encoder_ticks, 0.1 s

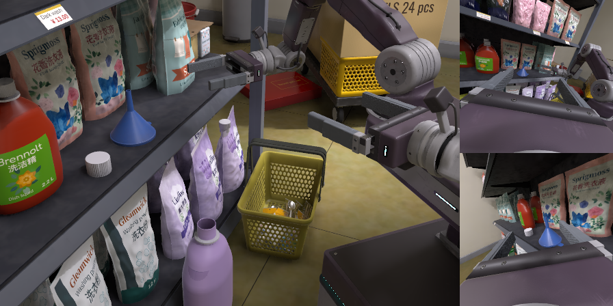R joints 72 52 111 100 86 17, 430 -487 641, 99 14 -2, 14 -99 1, 110. L joints 24 14 134 80 91 32, 369 43 783, 26 -96 -7, -97 -26 1, 110. Torso joints 259. Camera 799 667 1154, -31 -80 -52, -93 36 0
2862,2639,3307,3185,3025,2237,110,2321,2206,3568,2959,3088,2416,110,259

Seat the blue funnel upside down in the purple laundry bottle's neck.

2763,2687,3275,3332,2996,2213,110,2321,2207,3568,2959,3089,2416,110,259
